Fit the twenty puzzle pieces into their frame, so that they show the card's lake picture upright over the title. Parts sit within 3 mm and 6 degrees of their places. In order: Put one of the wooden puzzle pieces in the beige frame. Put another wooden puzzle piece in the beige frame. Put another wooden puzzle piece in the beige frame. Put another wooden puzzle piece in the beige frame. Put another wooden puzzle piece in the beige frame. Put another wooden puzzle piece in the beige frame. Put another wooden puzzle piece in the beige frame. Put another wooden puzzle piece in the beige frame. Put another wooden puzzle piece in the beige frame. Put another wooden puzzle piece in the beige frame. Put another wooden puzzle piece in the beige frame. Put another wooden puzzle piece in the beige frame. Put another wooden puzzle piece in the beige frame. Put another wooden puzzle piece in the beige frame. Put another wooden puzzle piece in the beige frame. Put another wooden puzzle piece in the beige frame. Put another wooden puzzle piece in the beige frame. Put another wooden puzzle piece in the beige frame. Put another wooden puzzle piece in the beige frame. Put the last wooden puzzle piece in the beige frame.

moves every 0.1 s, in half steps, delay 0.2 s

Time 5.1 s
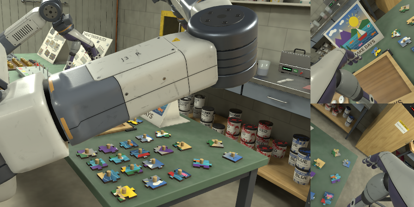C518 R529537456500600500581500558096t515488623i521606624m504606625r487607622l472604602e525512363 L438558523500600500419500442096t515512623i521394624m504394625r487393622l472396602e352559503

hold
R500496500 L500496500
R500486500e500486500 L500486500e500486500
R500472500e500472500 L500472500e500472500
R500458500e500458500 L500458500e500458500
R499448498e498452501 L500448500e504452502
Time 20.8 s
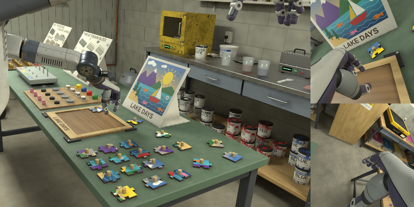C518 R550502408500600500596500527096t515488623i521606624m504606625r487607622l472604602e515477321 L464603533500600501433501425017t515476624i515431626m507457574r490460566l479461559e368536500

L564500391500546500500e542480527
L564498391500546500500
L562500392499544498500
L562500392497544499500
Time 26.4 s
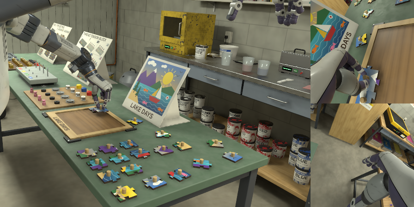C518 R551502408500600500596500527096t515488623i521606624m504606625r487607622l472604602e515477321 L448609564500600498402501522001t515467624i516445626m507456565r490458558l478459552e389525511

L500500500
Lm500500502l501500501
L500500500502500499500
L499500498504500495500
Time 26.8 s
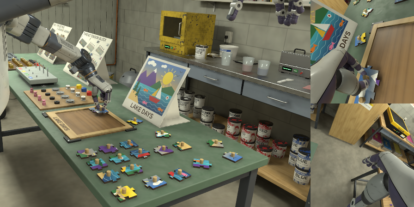C518 R550502408500600500596500527096t515488623i521606624m504606625r487607622l472604602e515477321 L448610564500600499402500522002t515467624i516444626m507456566r490458559l478459553e389525511

L497500499506502491500
L496500498507502488500
L496500498508500487500
L499504498
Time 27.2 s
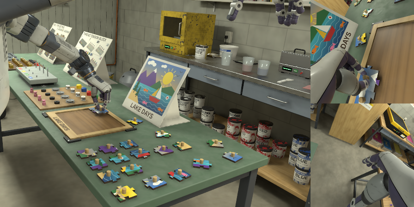C518 R550502408500600500596500527096t515488623i521606624m504606625r487607622l472604602e515477321 L448610564505600502403505523002t515467624i516444626m507456567r490458559l479459553e387523511

L500506500e492508496
L502508499e494518495
L500508500500500500500e498516497
L500504500e499508498
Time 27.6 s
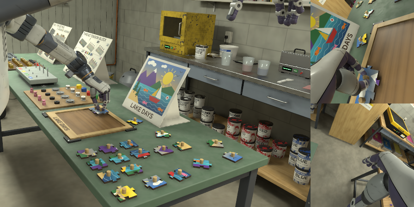C518 R551502408500600500596500527096t515488623i521606624m504606625r487607622l472604602e515477321 L448611564509600505403507522002t515467624i516444626m507456567r490458559l479459553e385523511

hold
hold
hold
L498500501
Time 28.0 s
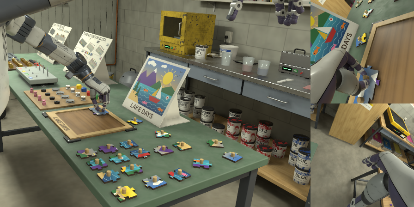C518 R551502408500600500596500527096t515488623i521606624m504606625r487607622l472604602e515477321 L448611564509599505403507523002t515467624i516444626m507456567r490458559l479459553e385524510

L497500499
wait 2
L501502502496500505500
L502504503492500513500
L505504504490500514500
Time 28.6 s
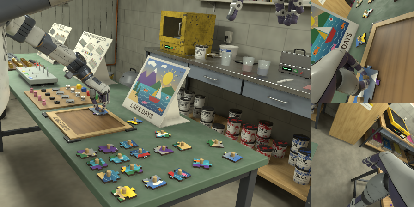C518 R550502408500600500596500527096t515488623i521606624m504606625r487607622l472604602e515477321 L447611564509599505403507522002t515467624i516444626m507456567r490458559l479459553e385524510

L505504504493500512500
hold
L500500500
Lt501494498r500500501
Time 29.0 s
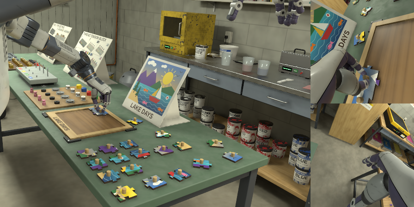C518 R551502408500600500596500527096t515488623i521606624m504606625r487607622l472604602e515477321 L448612564500600499403501522002t515467624i516444626m507456567r490458559l479459553e390528510

hold
hold
Lt500497499i500503499
L500502500t500500501i500501500
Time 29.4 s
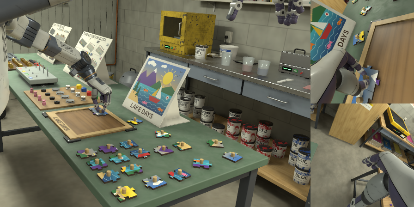C518 R550501408500600500596500527096t515488623i521606624m504606625r487607622l472604602e515477321 L448612564500600499403500522002t515467624i516444626m507456567r490458559l479459553e390528510

Lt500502500i500498500r500500499
L500500500t500504500i500496500
L502488499t500510499i499487499m500500502r500501501l500501501
L503472493500502500500i499487500r500500503l500500503
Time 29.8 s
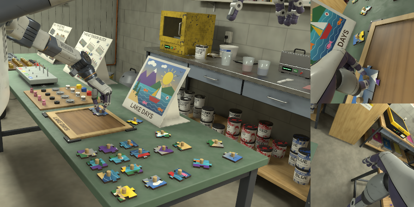C518 R550502408500600500596500527096t515488623i521606624m504606625r487607622l472604602e515477321 L448612564500600499403500522004t515468625i516443626m507455567r490458559l479459553e390528510

L513456472500510500500t500504500i499492500m500500502r500500504
L525454444500520500500m499500502l500500503
L540466413500530500500r500500502
L550482389500538500500m500500502r500500502
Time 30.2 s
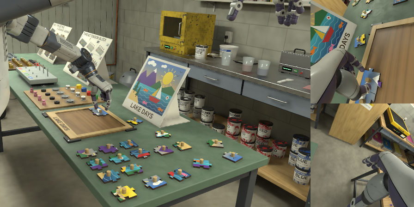C518 R550502408500600500596500527096t515488623i521606624m504606625r487607622l472604602e515477321 L449606561500600500404500527019t515477624i515430626m507456569r490458562l478459556e387519512

L555494378497542499500m500500502l500500501
L556498375497542499500m500500502r500501501
L557500377499542498500m500500502r500501501
L557500374500542500500m500500502l501501501
